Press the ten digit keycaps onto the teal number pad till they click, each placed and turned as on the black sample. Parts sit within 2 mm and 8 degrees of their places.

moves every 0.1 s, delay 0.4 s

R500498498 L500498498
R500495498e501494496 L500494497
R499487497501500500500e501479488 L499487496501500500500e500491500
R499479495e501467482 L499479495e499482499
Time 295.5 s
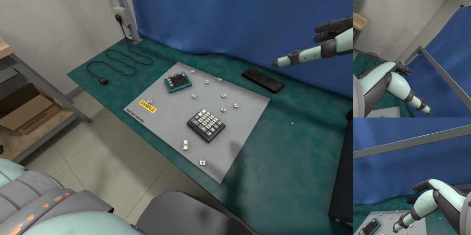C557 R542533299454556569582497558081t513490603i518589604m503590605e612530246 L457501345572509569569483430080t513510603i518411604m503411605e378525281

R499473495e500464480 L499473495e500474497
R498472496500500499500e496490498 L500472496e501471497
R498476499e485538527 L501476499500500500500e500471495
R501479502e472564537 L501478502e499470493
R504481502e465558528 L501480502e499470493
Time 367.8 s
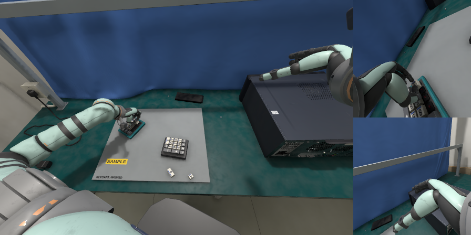C550 R549540313455556570582496557081t513490603i518589604m503590605e597573266 L439634356501600500452501412005t514474590i515450591m505462554e380583279

L499502501498501502500
L500504500498501502500
L501505500
L500504499
hold
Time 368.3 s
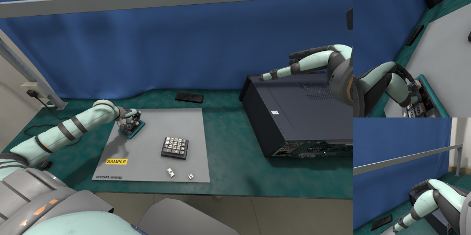C551 R549540313455556570582496557081t513490603i518589604m503590605e597573266 L438635356500600499452499412005t514474590i515450591m505462554e380583279

hold
hold
Lt500497499i500503499
L501499499t500499500i500501500
Lt500501500i500499500
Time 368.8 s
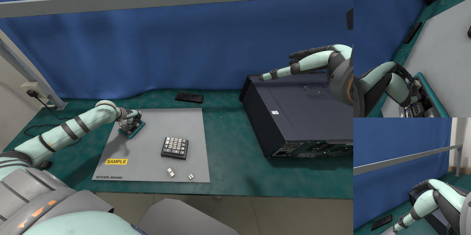C551 R549540313455556570582496557081t513490603i518589604m503590605e597573265 L438638356498600497451497413005t514474590i515450591m505462554e381584280

L500496499t500502500i500498500
L499491499
L499488499499500501500t500501500i499497500m500501503
L499491499t500499500m500500505
Li500498500m500500505
Li500499500m500500505
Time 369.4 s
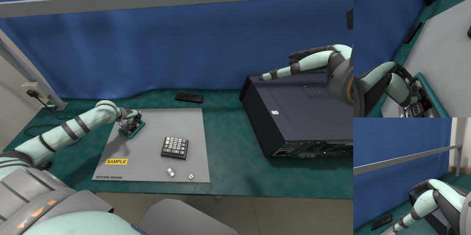C551 R549540313455556570582496557081t513490603i518589604m503590605e597573265 L438638356498600497451497413006t514475590i515450592m505462554e381584280

Lm500501504
Lt500497500i500503500
L499502498499500500500t500495500i500505500
L498505497
L499504497i500505500
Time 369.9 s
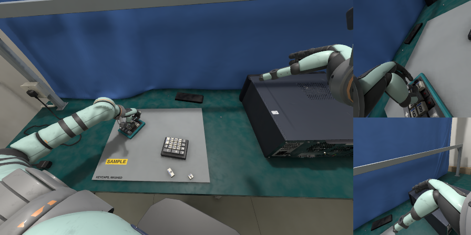C551 R549540313455556570582496557081t513490603i518589604m503590605e597573265 L438635356497600496451496413008t514475590i515447592m505463559e380581281

L500502498t500498500i501505500
L500502499t500498500i501505500
L500503499t500497500i501505499
Lt500497500
L500500499500498500500t500496500
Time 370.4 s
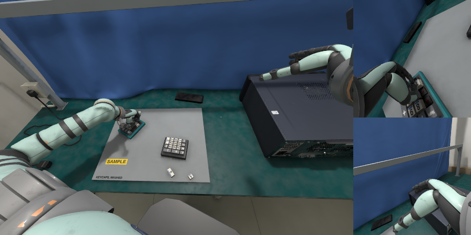C551 R549540313455556570582496557081t513490603i518589604m503590605e597573265 L437637355497600495451495413001t514471590i515451592m505464562e380582280

L500500499500491500500t500496500
L500500498500485500500t500496500
L500500498500489500500t501499499i500501500
L500502499t501497498i500504499m500500498
L499507499m500500497
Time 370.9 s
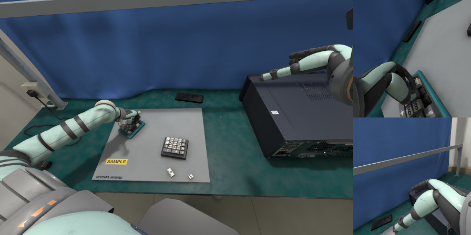C551 R549540313455556570582496557081t513490603i518589604m503590605e597573266 L437639356498600495452495412000t514468591i516457591m505464562e381583280

L498511499
L498511498m500500497
L498508498m500500497
L499494498
L500480498m500500497
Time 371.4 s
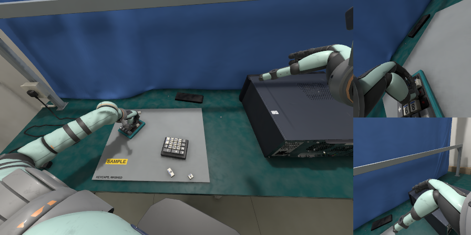C550 R549540314455556570582496557081t513490603i518589604m503590605e596573266 L437639356499600496465495406000t514466590i516458590m505464561e382586280

L501480499
L501490497t501496498i501503498
Lm500499499
L501497499m500499499
hold
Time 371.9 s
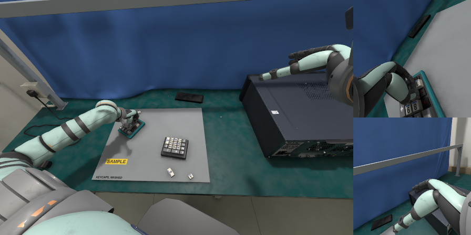C551 R549540314455556569582497557081t513490603i518589604m503590605e597573266 L437637355498600495465495406000t514467590i516458591m506464557e381583280

L500499503500503500500t500500499i499498499m500500501
L500499508500509500500t500508501i498489500m500500505e503501506
L499498518501520500500t499513500i497483500m500501507e505497514
L498498529502531500500t500513501i498485501m500502504e510495524
L496498538502539499500m500501503e520503533
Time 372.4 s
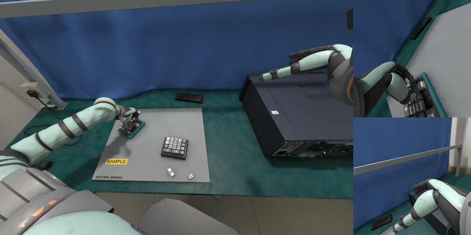C551 R549540313455556570582496557081t513490603i518589604m503590605e597573266 L437634355498600495465495406000t515467590i517458591m506463554e380582281

L496498542502543498500t500504500m500500502e532512541
L498498537502539498500e539512543
L499500529502532498500
L500505516501520499500
L500509506501509500500
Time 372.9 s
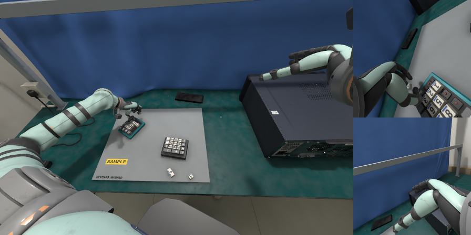C551 R549540313455556570582496557081t513490603i518589604m503590605e597573266 L436634368497600497428496431013t514479591i514442591m506464560e385582291

L499506501
hold
hold
hold
L500508498t500497500i500503500
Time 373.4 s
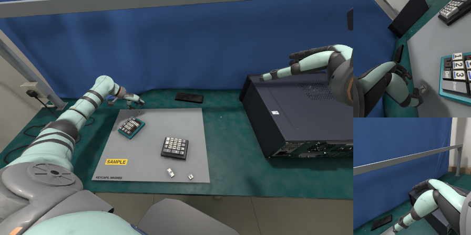C551 R549540313455556570582496557081t513490603i518589604m503590605e597573265 L435637382500600500403500474016t514481591i514441592m506464562e402586307

L500517498t500498499i500502499
L500516498t500496499i500504499m500500498
L501511498t500501500i500501500m500499500
L501505499t500499500i500502500
Lt500500501i500500501
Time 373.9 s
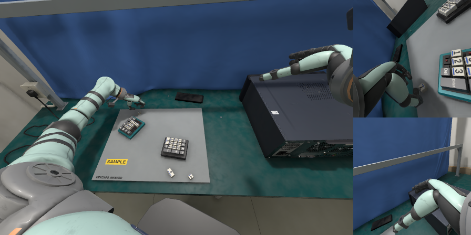C551 R549540313455556570582496557081t513490603i518589604m503590605e597573265 L435639382500600500403500474015t514480591i514441592m506464562e403587307

Lt500499500i500501500
Lt501497499i501504499m500500498
L500498498t500498500i500503500m500501500
Lt500496500i500504500
Li500504501
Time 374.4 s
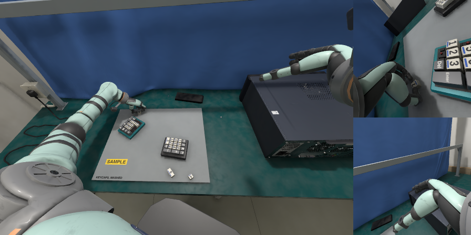C551 R549540313455556570582496557081t513490603i518589604m503590605e597573265 L435645382500600500403500474011t514478590i514444591m506463562e405589307

Lt500497500i500504500
Lt500497500i500504500
Lt500501500i500501500
Lt501499499i501503498m500500499
Lt501498498m500500497
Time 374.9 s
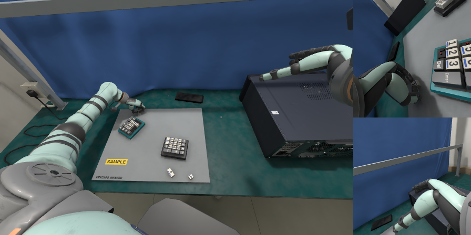C551 R549540313455556570582496557081t513490603i518589604m503590605e597573265 L435645382500600500403500474006t514474590i515448591m506464562e405589307

L500498499t501496498i501505498
L500497499i500504499m500500497
L500495499m500500497
L501488499
L501480498500499500500i501504498m500500497
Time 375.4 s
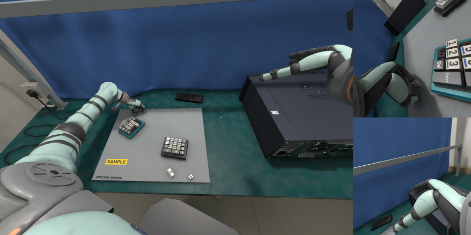C551 R549540313455556570582496557081t513490603i518589604m503590605e597573265 L435645382500600500403500474005t515474590i515450591m506464561e405589307

L500471495500494500500
L499467491500486500500
L498477484500473500500
L498490478500460500500m500499499
L498496474500453500500
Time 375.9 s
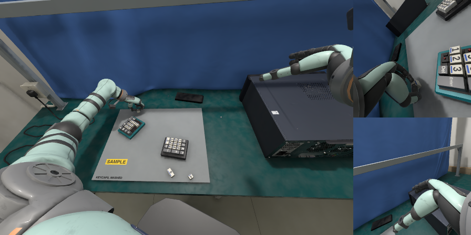C551 R549540313455556570582496557081t513490603i518589604m503590605e597573265 L435639382500600500404500472005t515474590i515450592m506464556e403587307

L500498472500451499500e476489472
L501499472501450499500e488505476
L500498473501449499500e499518482
L499497474501449499500
L498498473501448500500
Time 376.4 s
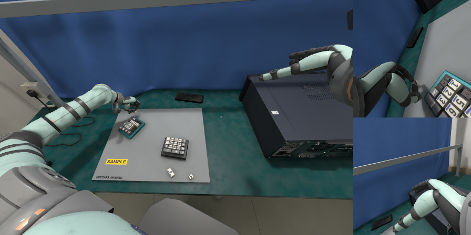C551 R549540313455556570582496557081t513490603i518589604m503590605e597573265 L434632373498600499435498424005t515474590i515450592m506463555e385579292

L498498473500448501500
L498498474500449501500
L499498477500455501500
L500499481500462501500e551552494
L500504487499475501500e547544490
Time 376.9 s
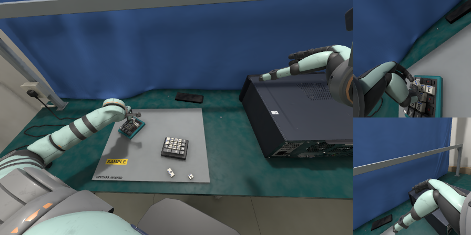C550 R549540313455556570582496557081t513490603i518589604m503590605e597573266 L433632357501600500534500406005t515474590i515450592m506463554e385588283

L501509493499488501500e530525492
L501507496499495501500e514510497
Le505503500
hold
hold
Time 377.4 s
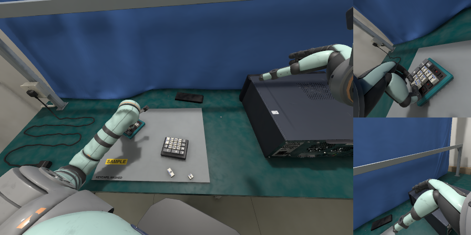C551 R549540313455556570582496557081t513490603i518589604m503590605e597573265 L432632347501600501585500447005t515474590i515450592m506463554e405611280

L501501500499500499500
L501504500498500498500e502501501
L501506500498500498500e502501499
L500507499e499500499
Le498499499
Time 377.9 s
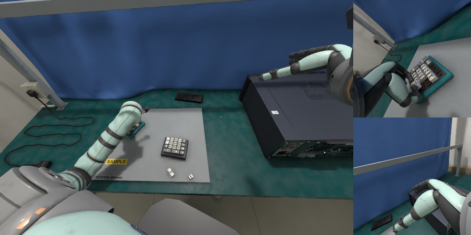C551 R549540313455556570582496557081t513490603i518589604m503590605e597573266 L432635347500600500587500451005t515474590i515450592m506463554e408614279

hold
hold
hold
L500499499t500498499i500502499
Lt500501500i500501500
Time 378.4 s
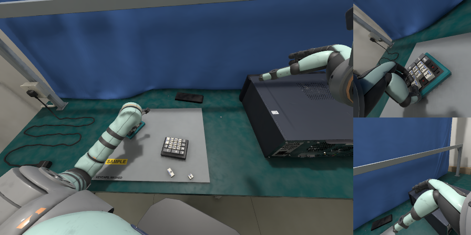C551 R549540313455556570582496557081t513490603i518589604m503590605e597573266 L432638347502600498587497451005t515474590i515450592m506463554e408614278

Li500499500
L501496499t500502500i500498500
L501491498500500499500t500502500i500496500m500500501e509506499
L500488498500500498500t500499500m500501504e514510497
L500492498t500499500m500500505
Li499499500m500500505
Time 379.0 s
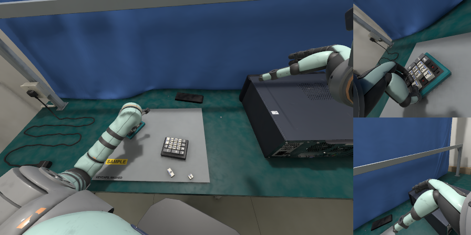C551 R549540313455556570582496557081t513490603i518589604m503590605e597573266 L432638347502600498587497451006t515475590i515450592m506463554e408614278

Lm500500504
hold
Lt500497500i500503500m500500502
L501501497t500495500i501505500
L502504496499500500500i501505500e502502497
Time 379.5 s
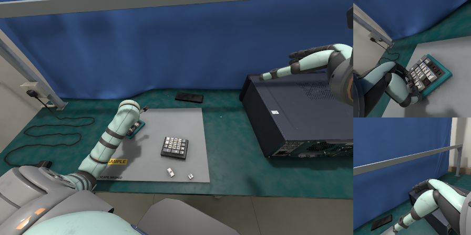C551 R549540313455556570582496557081t513490603i518589604m503590605e597572266 L432635346504600498587495451008t515475590i515447592m506463559e412616277

L501503497i501506500e504503497
L500501498i501505500e503502498
L500502499t500498500i501505499e500500499
L500504499t500497500i500504499e496498500
L499508499t500496500e490495500
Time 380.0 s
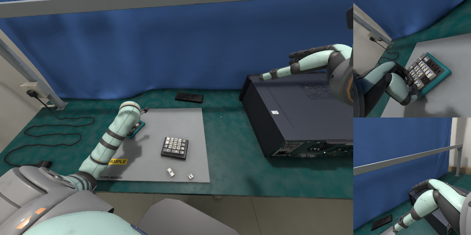C551 R549540313455556570582496557081t513490603i518589604m503590605e597573266 L433637346504600497587495451001t515471590i515451592m506463562e412617276

L498511500t500496500e488494500
L499511499t500497501e491496500
L500508499e497499499
L501494499e513508498
L502480499e533517497
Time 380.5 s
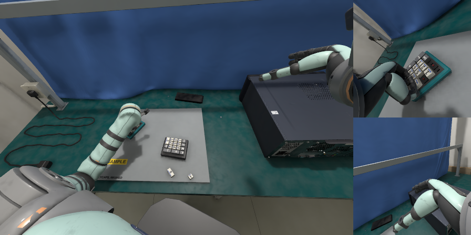C550 R549540314455556570582496557081t513490603i518589604m503590605e596573266 L432639346504600498587495451000t515468590i516458590m506463562e411617276

L501480499t500500499i500500501e529514499
L501490497t501497498i501503499m500500499
Lt501496497i501504497m500500497
Li501504498
L500498499500501500500
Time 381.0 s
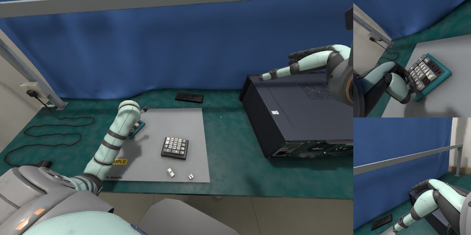C551 R549540313455556569582497557081t513490603i518589604m503590605e597573265 L433635346505600497587494451000t514466591i516456592m506463562e417619275

L502498497500504500500t500503501i499496500e496499498
L505499494501509500500t498514502i497483501m500500502e490497495
L511498489501521500500t497522501i496475500m499500503
L517498483500533501500t497521500i497478500
L521498478500542500500t498513499
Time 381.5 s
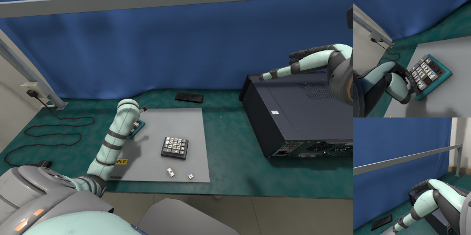C551 R549540313455556570582496557081t513490603i518589604m503590605e597572266 L433634346504600497587495450000t515466590i517458591m506463559e419620275

L524499476500546500500t500506499m500500501
L525499475500548500500
L525499475500549499500
L525498475500548499500
L525498475500548499500
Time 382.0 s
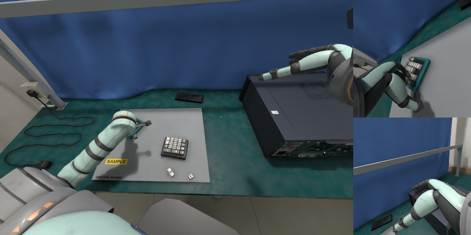C551 R549540313455556570582496557081t513490603i518589604m503590605e597573266 L440634339501600497554496416027t512488591i513433592m505463562e400611271

L525498475500549499500
L525499475500549499500
L525499475499548499500
L525498475499548498500
L525498476499548498500
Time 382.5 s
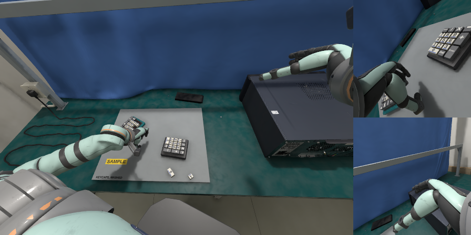C551 R549540313455556570582496557081t513490603i518589604m503590605e597573266 L453634326497600498467497406030t512490591i513431591m505463563e381590269

L524498476499548499500e513485537
L524498476499548499500e518500534
L525498475499548499500e524513533
L525498475499548499500e530521532
L525497476498547499500e536524532
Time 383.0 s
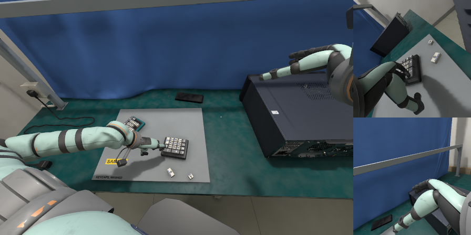C551 R549540313455556570582496557081t513490603i518589604m503590605e597573266 L468634311497600501402497478030t512490591i513431591m505463563e378573284

L522498479498542499500
L518501482499535500500
L511506488500522500500
L505510494500510500500
L502507497
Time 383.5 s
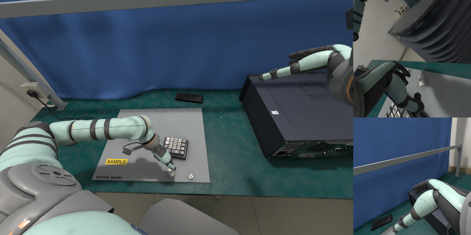C551 R549540313455556570582496556081t513490603i518589604m503590605e597573265 L481634299499600501422499562030t512490591i513431591m505463563e392579301

hold
hold
hold
L499508500499500500500t501498500i501503500
L499517500i500502500
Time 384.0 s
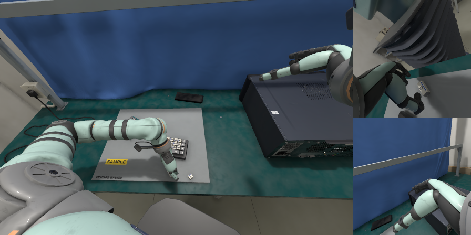C551 R549540313455556570582496557081t513490603i518589604m503590605e597573265 L485638295500600501443499582030t512490591i513431591m505463563e403586307

L500516499t500496499i500504499m500500497
L500511499t500498500i500501500m501500500
L500506499t500497500i500503500m500500499
Lt501500500i500500501m500500501
hold
L500498499t500501500i500499500m500500501
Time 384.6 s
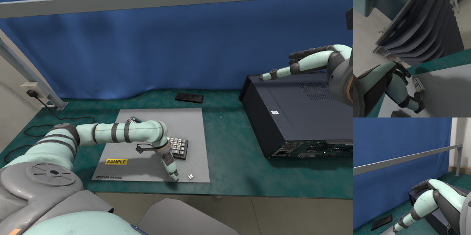C551 R549540313455556570582496557081t513490603i518589604m503590605e597573265 L485643295500600500442500582027t513489591i513433591m505463563e403589306

Lt500498500i501503500
Lt500496500i501505500
hold
Lt500497500i500505500
Lt500498500i500505500
Lt500502500i500501500
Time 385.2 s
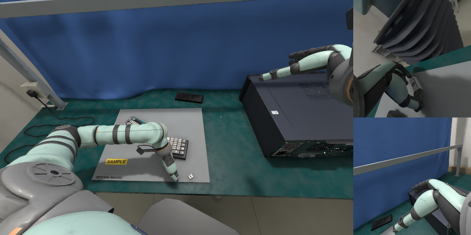C551 R549540313455556570582496557081t513490603i518589604m503590605e597573265 L485646295500600500442500582024t513486590i514436592m505463562e403590305

Lt500499499i500503498m500500499
Lt500498499m500500497
Lt500495499i501504499
L500498499m500500497
L500496499t500497499m500500497
L500489499
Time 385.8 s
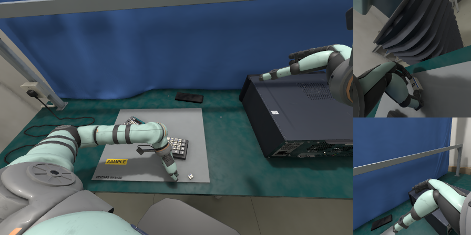C551 R549540313455556570582496557081t513490603i518589604m503590605e597573266 L485646295500600500442500582019t514484590i514441591m505463562e403590305

L500481500500499500500i500505498m500500497
L498472503500494500500
L494467507500486500500
L488477516500473500500m500499498
L482490524500460500500e466479476
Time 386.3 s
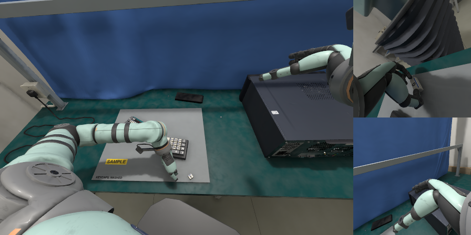C551 R549540313455556570582496557081t513490603i518589604m503590605e597573265 L485642295500600500442500582018t514483591i514440592m505463557e403589306

L478497529500453500500
L477499531500450500500
L477499532501449500500
L477499532501449500500e481491474
L477499531501449500500e486508471
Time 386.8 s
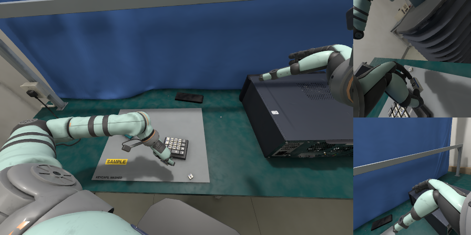C551 R549540313455556570582496557081t513490603i518589604m503590605e597573265 L478632304500600500410500544019t514483591i514440592m505462554e391577302

L477499531501448500500e492522472
L476499532501448500500e499533475
L476499533501448501500e507541482
L476499533501448501500e514541491
L477499532501448501500e521539501
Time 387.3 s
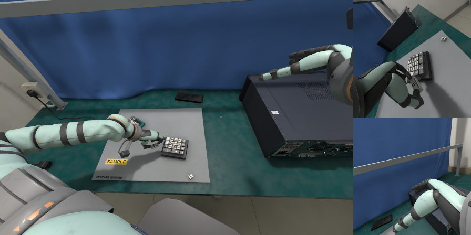C551 R549540313455556569582497557081t513490603i518589604m503590605e597573266 L467632320500600499408499460019t514483591i514440592m505462554e379569287

L477499532501447501500
L477498532501448502500
L477498531501448502500
L477499530501449501500
L480499527501454501500
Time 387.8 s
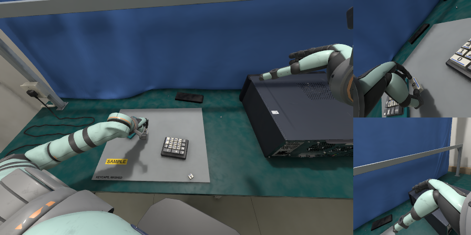C551 R549540313455556570582496557081t513490603i518589604m503590605e597573266 L453632340501600499492499400019t514483591i514440592m505462554e383588280

L484500523500461502500
L491505514500475502500
L496509505500488502500
L498506501
hold
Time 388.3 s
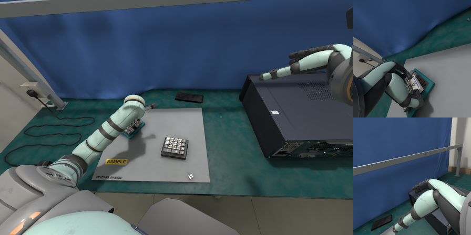C551 R549540313455556570582496557081t513490603i518589604m503590605e597573265 L441632356502600500570499428019t514483591i514440592m505462554e405607288

hold
hold
L501500498500501498500
L501502498499502497500
L501505498499501498500e493495501
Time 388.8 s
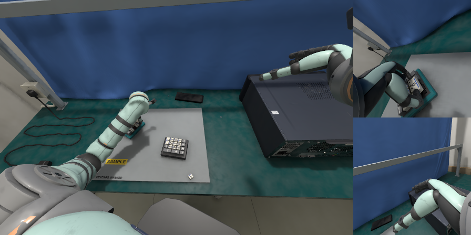C551 R549540313455556570582496557081t513490603i518589604m503590605e597572265 L438635360500600499585500447019t514483591i514440592m505462554e414611290

L500506499
L500504499
hold
hold
hold
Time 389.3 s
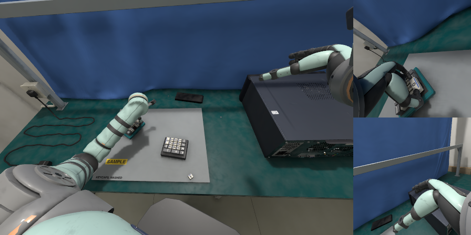C551 R549540313455556570582496557081t513490603i518589604m503590605e597573265 L438637360503600499584497446019t514483591i514440592m505462554e412610290

Lt499499499i500503499
Lt499500500i500501500
Lt500501500i500499500
L500497498t500502500i500498500
L500492498500500499500t500502500
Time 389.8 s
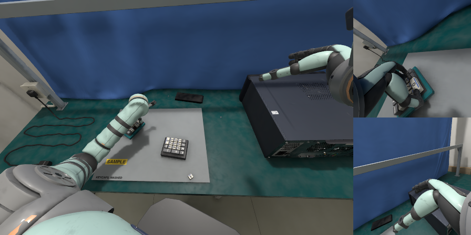C551 R549540313455556570582496557081t513490603i518589604m503590605e597573265 L438638360503600498584497446019t514483591i514440592m505462554e411610290

L500488498t500501500i500497500m500501504
L500491498499500499500i500498500m500500505
Lm500500505
Lm500500505
hold
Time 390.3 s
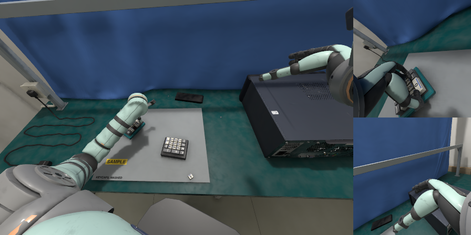C551 R549540313455556570582496557081t513490603i518589604m503590605e597573265 L438636359504600498584496446021t514485591i514439592m505462554e411610290

hold
hold
L501498498
hold
hold
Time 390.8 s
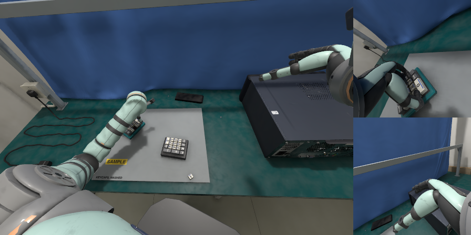C551 R549540313455556570582496557081t513490603i518589604m503590605e597573265 L438635359504600497584495446022t514485591i514437592m505463562e412611290

L501498499
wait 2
L501501498t500495500i500505500
L501505498
Li500505500
Lt501497500i501505500
L500499499i501505500
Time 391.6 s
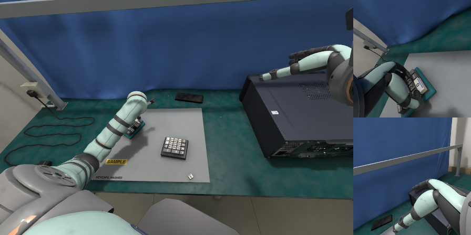C551 R549540313455556570582496557081t513490603i518589604m503590605e597573265 L438635359504600497584495446022t514485591i514437592m505463562e413611290

L500500499i501505500
L500502499t500498500i500505500
L500504499t500497500i500505500
L500508499t500496500i500505500
L499512499t500496499i501505500
